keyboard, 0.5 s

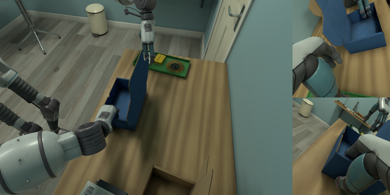R -154 700 413, 5 97 22, 20 -23 95, 9, tips 21 45 152, 30 74 154, 6 74 154. L 5 607 779, 1 100 -1, -20 1 98, 91, tips 21 -3 153, 30 -114 155, 5 -114 154. Base. Camera 1529, 0 78 63, 100 0 0

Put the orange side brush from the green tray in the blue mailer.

R> a7 r72 s8 e1 z37 thumb 0 -21 2 index 0 18 1 middle 0 18 1 L> d128 f25 w20 q9 j1 z28 thumb 0 12 -1 index 0 -12 -1 middle 0 -12 0
